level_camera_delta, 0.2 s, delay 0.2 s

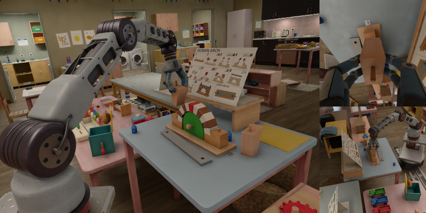R 70 252 1027, 15 96 -24, 92 -5 39, 41, tips 19 -28 146, 18 29 146, -18 29 146, -18 -28 146. Base. Camera 472, -3 31 95, 100 9 0

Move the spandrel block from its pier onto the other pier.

R510470484511535497485t500528489i500460482m500460482r500539482 B500500500
